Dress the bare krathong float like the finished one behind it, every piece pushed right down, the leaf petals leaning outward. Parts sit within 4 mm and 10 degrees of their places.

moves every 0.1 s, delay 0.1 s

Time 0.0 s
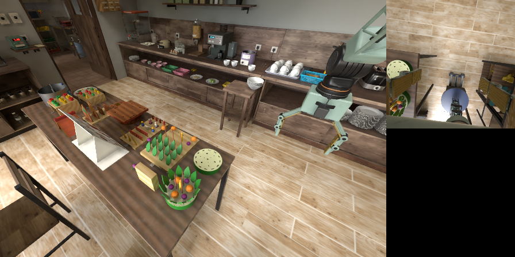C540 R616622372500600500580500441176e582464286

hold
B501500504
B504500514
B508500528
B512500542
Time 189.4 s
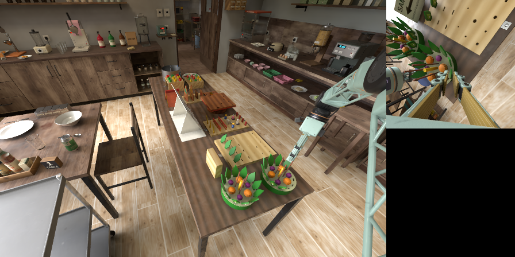C540 R641674396468590469565544562017e621531336

R491480511500503500500
R476486510500505500500
R458492512500507500500
R445496512500509501500
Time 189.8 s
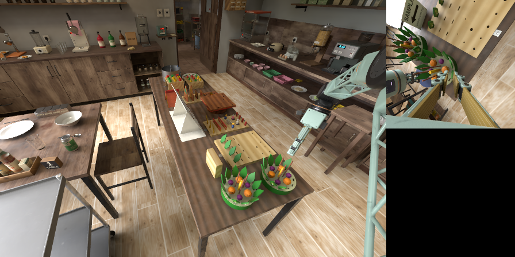C540 R638665400467590471568544559017e618527336

R437498513500512501500
R435500513500513501500
R434502513500514502500
R434503512500514502500
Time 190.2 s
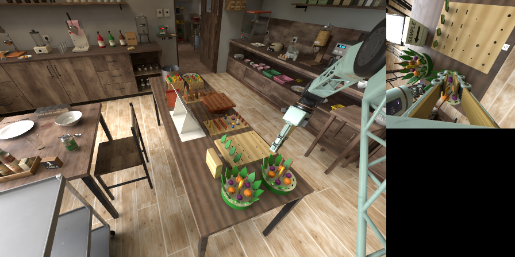C540 R614664405463590476576544548017e606520337

R437505510500513503500
R442507509500511503500
R453512507500509503500
R464516503500506502500
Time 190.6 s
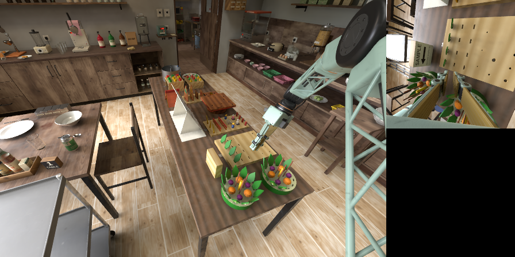C540 R585667409458589482583546533017e592515339

R478516500
R489513499501502502500
R496508499
R499504499
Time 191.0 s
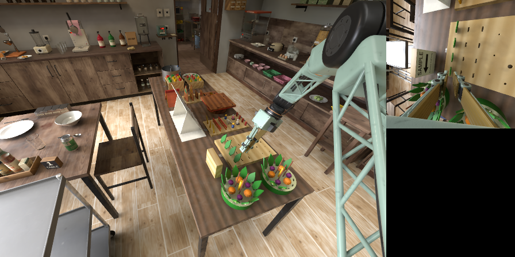C540 R577673410456588484583547529017e590517341

hold
hold
R500500500
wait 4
R495509498
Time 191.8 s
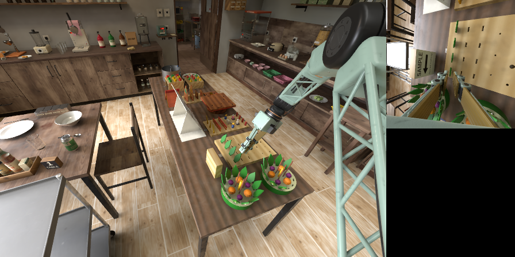C540 R577673409455588485583547529017e590517341

R490517496
R489520496
R492516497500500500490
R495510498
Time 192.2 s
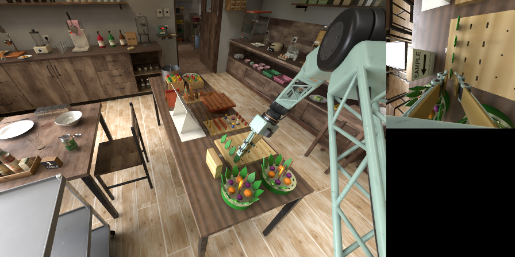C540 R573680408455588484583548529017e589520343

R497506499
hold
hold
hold
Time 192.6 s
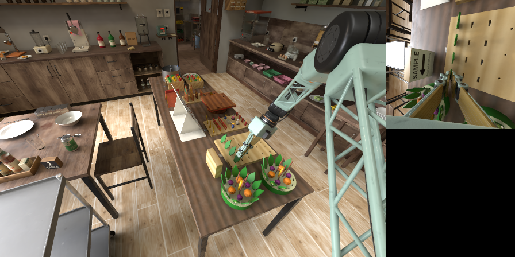C540 R572682408455588485583548529005e588520343

R501489500
R503477501
R510468503
R519469506500501499500
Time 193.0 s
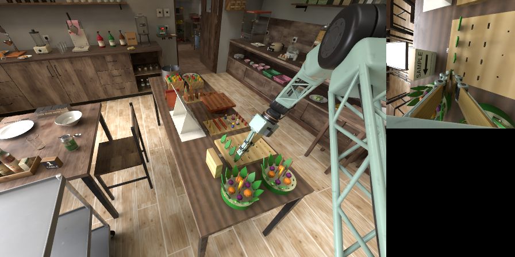C540 R573675408455588485583547529005e588518342

R534468508
R548467507500501500500
R557469503500502500500
R561472497
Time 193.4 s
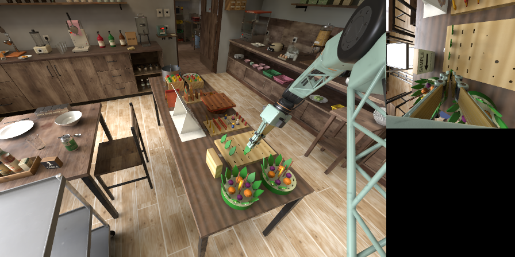C540 R591661410456589486584546527005e597512335

R562476491500502499500
R563481486500502499500
R562486478500503499500
R561493473
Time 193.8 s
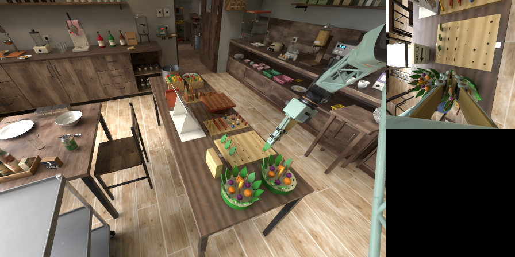C540 R617652405456589488586545525005e610510328

R558502467499502499500
R554509464499502499500
R546520461
R537528462500501498500
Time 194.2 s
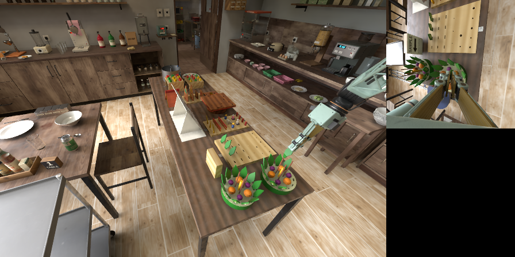C540 R637654393456589490586546522005e621510322

R524534472499501498500
R513533482
R505528493499500498500
R501519497
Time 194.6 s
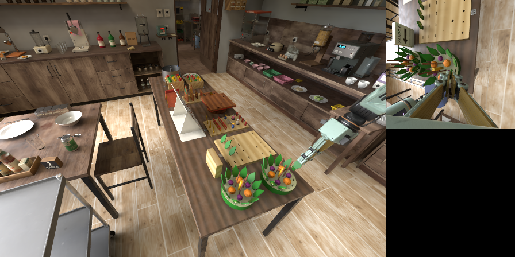C540 R646667382456589490587545521004e630513318

R500509500
R499505501
R499501500
hold
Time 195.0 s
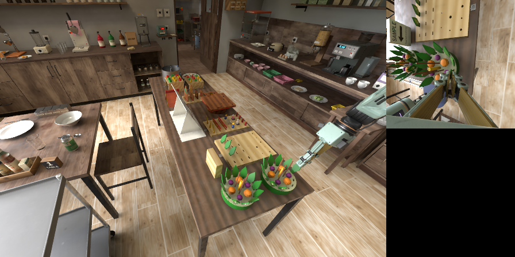C540 R646670382457590490587544521004e631516320

hold
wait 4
R500504500
R499508501
R499511501
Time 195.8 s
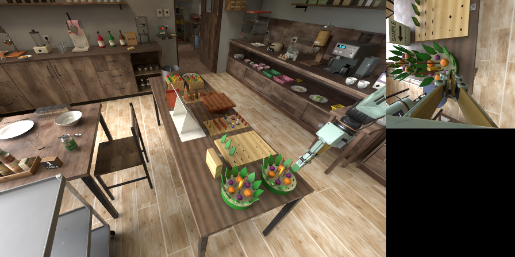C540 R646671382457590490587544521004e631516320

R500510501
R500510500
R500510500
R500509499
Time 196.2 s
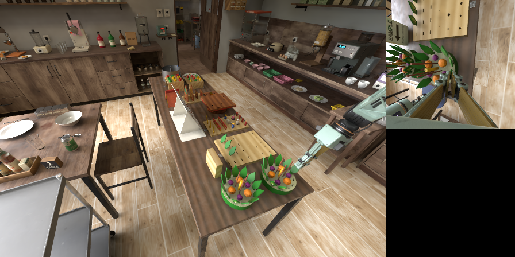C540 R646676383457590490587544521004e632519322

R500506500
R500503500
hold
hold
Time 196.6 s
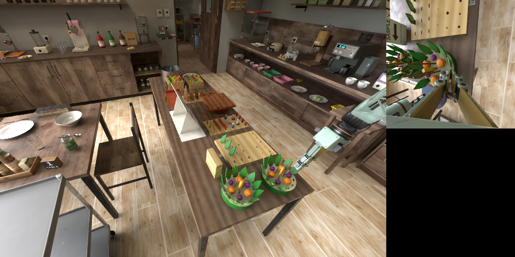C540 R646678383457590490587544521004e632520322

R499501500500500500511
hold
hold
hold
hold
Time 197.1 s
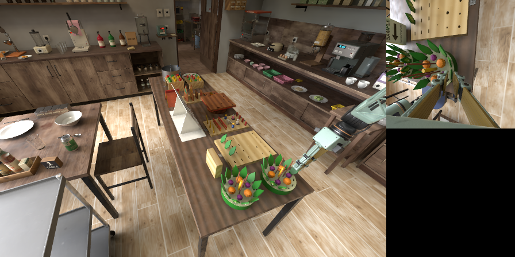C540 R645678383457590490587544521017e632520322

R501500500
hold
hold
hold
R505490501
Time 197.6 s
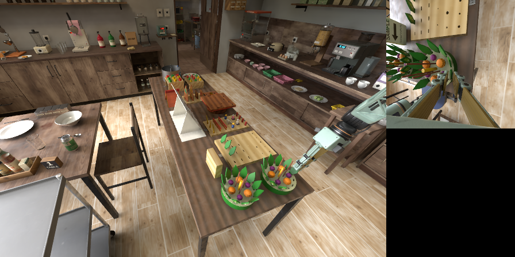C540 R646678383457590490587544521017e632520322

R509480502
R511473503
R508476504
R497481509
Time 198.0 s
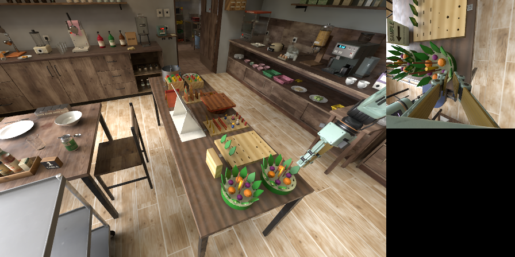C540 R649670383457590490587544521017e632517320

R484486514
R467492521499499501500
R456495526499498501500
R447497530500497501500
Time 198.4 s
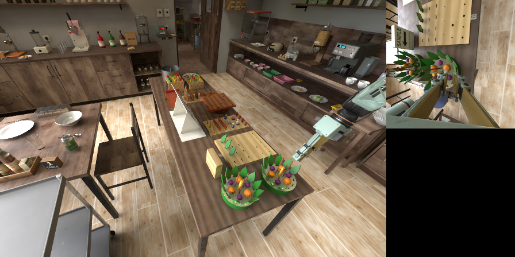C540 R638665392457589489587545522017e625515323

R444498531
R443499531500498501500
R443501531500498501500
R442502531500498502500
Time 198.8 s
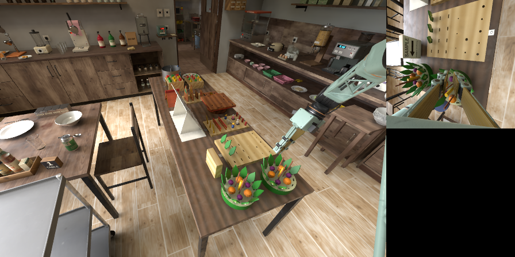C540 R615664404457589487586545524017e610516332

R443502530501498502500
R443503530501498502500
R443504529501498502500
R447506527
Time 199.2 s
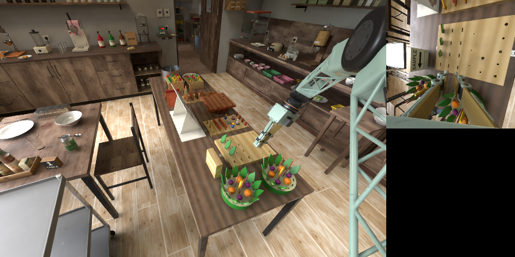C540 R594665415457589485585546527017e600518338

R452509523501499502500
R461511517
R470514510
R482514503
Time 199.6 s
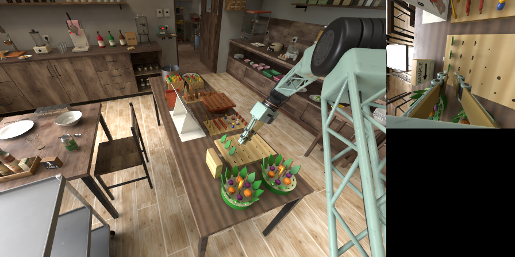C540 R575670424456588484584547529017e587524346

R491512500501500501500
R497508499
R499504499
hold
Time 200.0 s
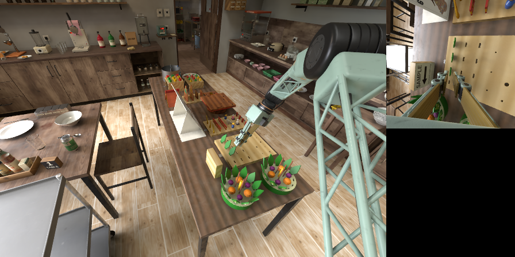C540 R572673423456588484583547529017e586526347

hold
hold
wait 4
R495509498
R490517497
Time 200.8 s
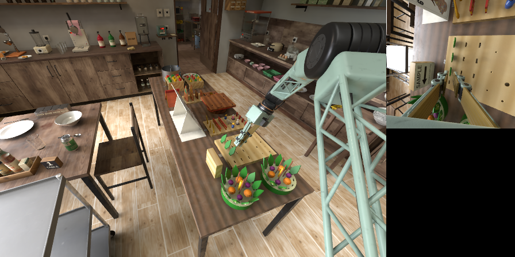C540 R572673423456588484583547529017e586526347

R489521496
R492516497500500500490
R495510498
R497506499
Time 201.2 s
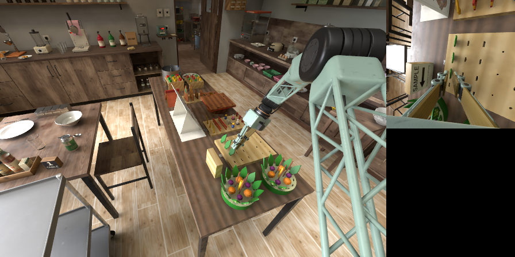C540 R568681422455588484583547529017e584529349

hold
hold
hold
R500489500
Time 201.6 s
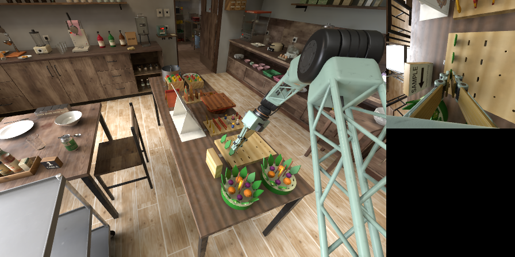C540 R567682422455588484583547529005e584529349

R502478501
R509469501500502500500
R517468500500504499500
R530465497500506499500
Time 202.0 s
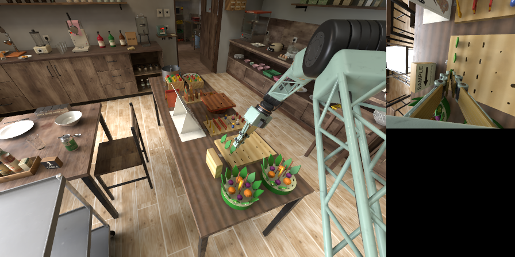C540 R570673422455588485584547528005e585524346

R541462493500507499500
R550465489500508499500
R552468485499509499500
R553473480499510499500
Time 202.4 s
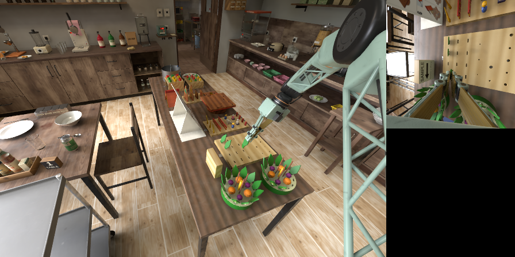C540 R590657418456589492588545517005e595511335

R554477477499511499500
R554482472499511499500
R553487468499511499500
R551493464499511499500
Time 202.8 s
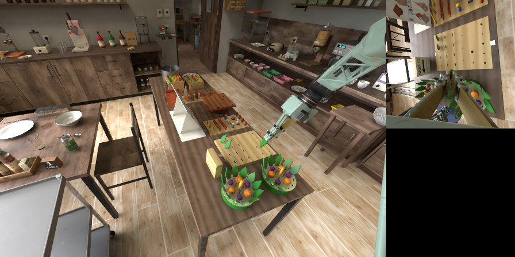C540 R611649407456590499590544502005e607502323

R550498462500511499500
R547504459500511499500
R544509457499511499500
R541516455499510499500
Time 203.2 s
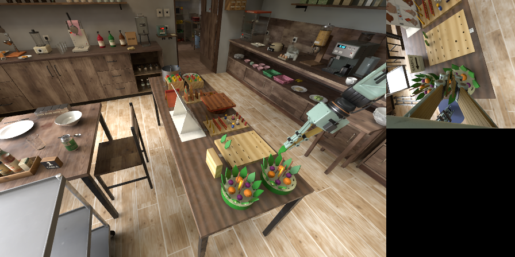C540 R631650390456590507589545488004e619496311

R536522455499509499500
R529527457499508500500
R522530463498506500500
R514531474498504499500
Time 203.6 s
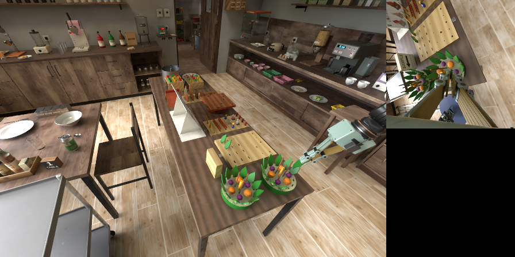C540 R643658375456589512586546478004e627496304

R507529484499503499500
R501522493
R501516498
R500508500
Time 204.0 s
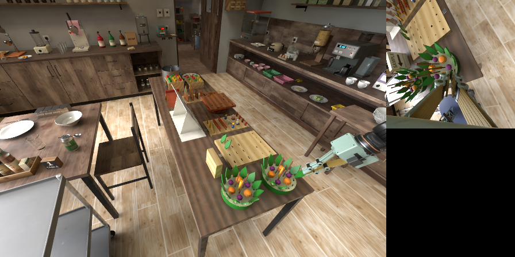C540 R646670369456589513585546475004e634501303

R500504500
hold
hold
hold
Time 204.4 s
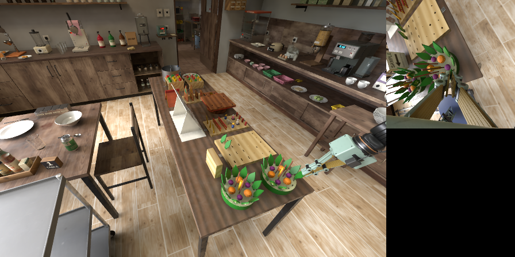C540 R646671369457589513586545475004e634501304

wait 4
R500504501
R500508501
R500511501
R500510500
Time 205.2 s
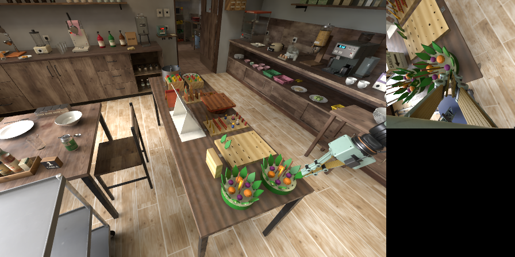C540 R645673369457589513586545475004e635503305

R500510500
R500510500
R500508500
R500506500
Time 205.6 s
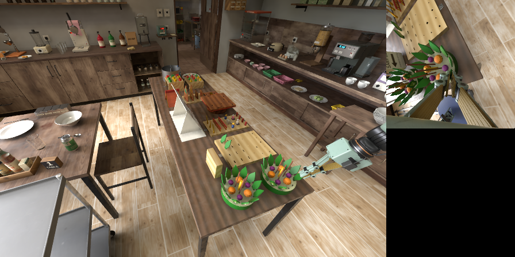C540 R645677369457589513586545475004e636506307

hold
hold
hold
R499502500500500499511
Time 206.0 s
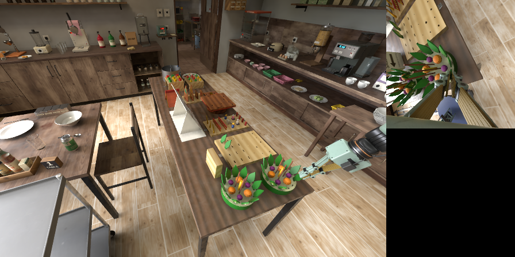C540 R646678369457589513586545474004e637506307

hold
hold
hold
R500500500
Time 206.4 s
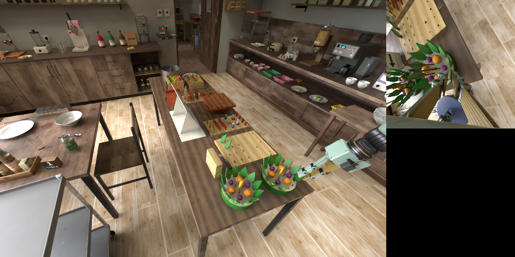C540 R645678369458590513586544474017e636506307

hold
hold
hold
R505489498
R510478497
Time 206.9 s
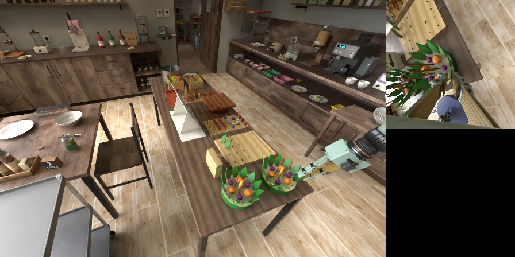C540 R646677369458590513586544474017e636505306

R512468497500499500500
R507467501499498500500
R494466510499496500500
R481467520499495500500
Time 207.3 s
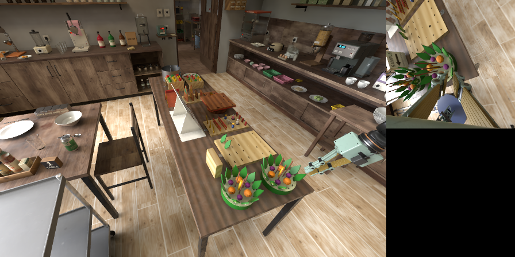C540 R649665369458590512587544476017e635500302

R466474533499493500500
R457482541500491500500
R449491546500489500500
R449496546500488501500
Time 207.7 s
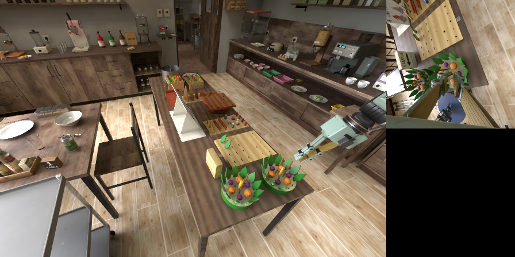C540 R632655385458590506589543487017e620496310

R449502547500488501500
R449505546501488501500
R448508545501488502500
R448510545501489502500
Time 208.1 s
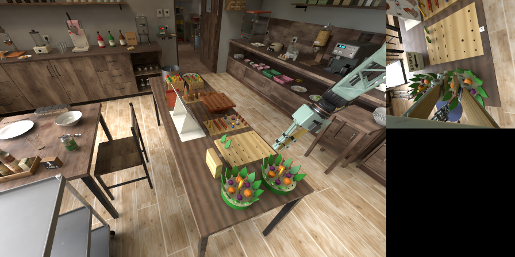C540 R611656403457590497590543503017e608504325

R450513545501489502500
R449513545502489502500
R449515545502489503500
R449516543502491503500
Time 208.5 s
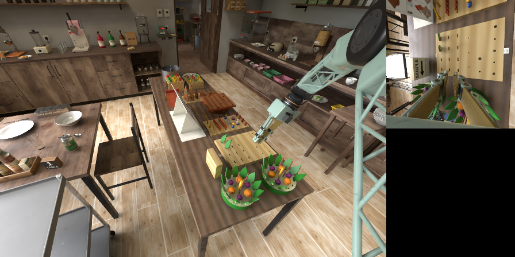C540 R593660419457590490588544516017e598514336

R452517540501492503500
R455516535502493503500
R463518527502495502500
R471518518502497502500
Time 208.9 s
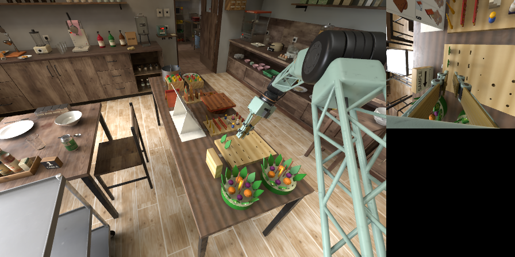C540 R574667435457589484585546526017e587529349

R482516508502499502500
R490514502
R496509499
R499505499
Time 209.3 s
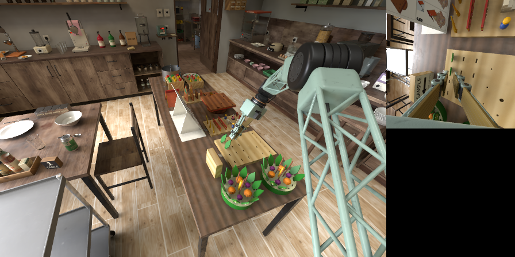C540 R567673438456588484583547529017e582536353

hold
hold
hold
hold
hold
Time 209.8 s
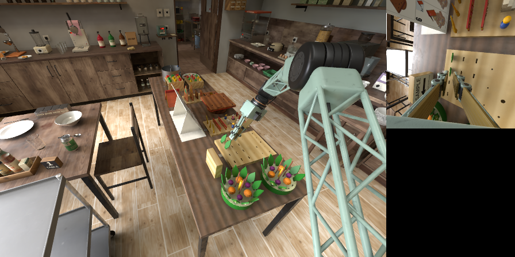C540 R567674438455588485583547529017e583536353

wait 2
R495509498
R490517496
R489521496
R492516497500500500490
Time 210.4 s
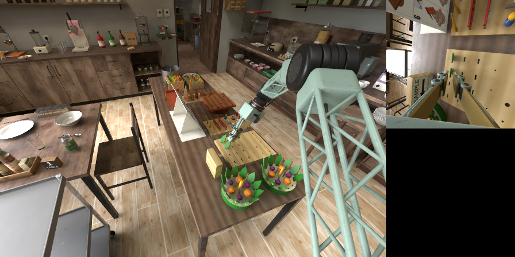C540 R564678437455588485583547529017e582537354

R495509498
R497505499
hold
hold
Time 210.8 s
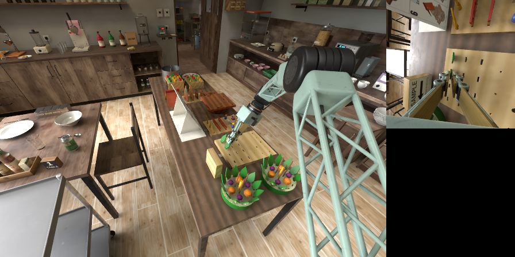C540 R562682436455588485583547529005e581539355

hold
R500489501
R502479501
R510472501500502499500
R520475501500504498500
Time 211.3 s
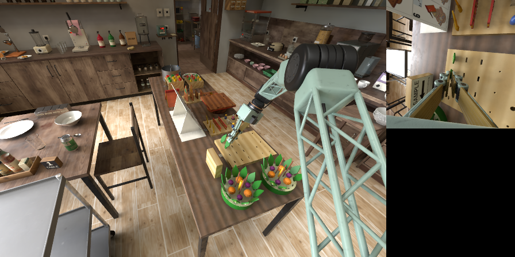C540 R563677436455588485583547529005e581536354

R536475499500508498500
R549474495499511498500
R558475490499513498500
R560477485500515497500
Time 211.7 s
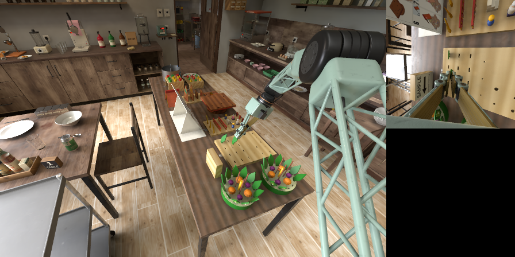C540 R579666435457590490588544518005e590526346

R560478479500516496500
R558479473500518496500
R556482468499518497500
R553484462499519497500
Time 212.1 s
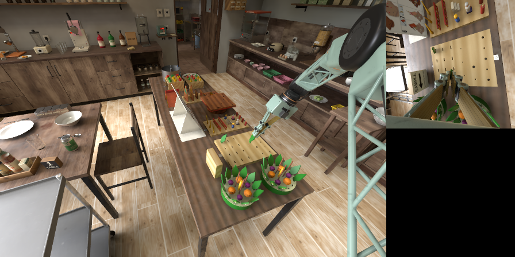C540 R603657426459591501591541496005e603512333

R550487458500519497500
R546489453500519498500
R542493448500519499500
R537497445499519500500
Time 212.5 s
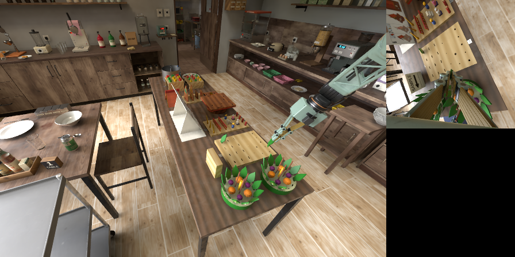C540 R623652408462592513587540471004e612497316

R531500441499518500500
R527504440500517500500
R520510438500516501500
R514515437499515501500
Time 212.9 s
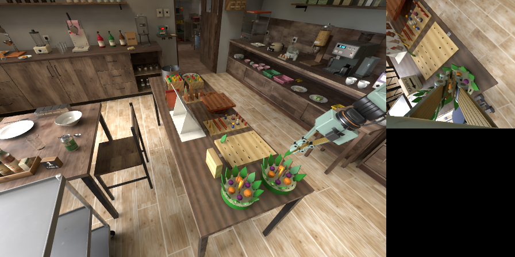C540 R636653384466591525576542450004e619486299

R508521442499513501500
R502524449499511502500
R499527463499508502500
R498528477498505501500
